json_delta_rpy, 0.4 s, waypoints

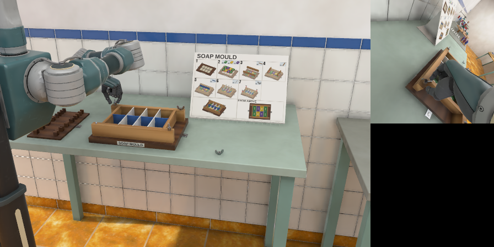R 560 71 97, 2 -3 -100, 47 -88 4, 8, tips 15 31 124, 17 65 125, 6 44 65, -10 42 58, -22 40 53. Base. Camera -636 -881 669, 81 41 -42, 45 -89 -1

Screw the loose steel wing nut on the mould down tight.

{"arm": {"position": {"x": -21.4, "y": 19.1, "z": -0.4}, "rotation": {"roll": 2.3, "pitch": 1.1, "yaw": 6.4}, "grip": 0.21, "thumb": {"thumb_x": -0.1, "thumb_y": -9.1, "thumb_z": 0.0}, "index": {"index_x": -1.1, "index_y": 6.7, "index_z": 0.3}, "middle": {"middle_x": 0.0, "middle_y": -0.7, "middle_z": 8.9}, "ring": {"ring_x": 0.1, "ring_y": -1.0, "ring_z": 6.2}, "little": {"little_x": 1.1, "little_y": -0.9, "little_z": 5.1}}}
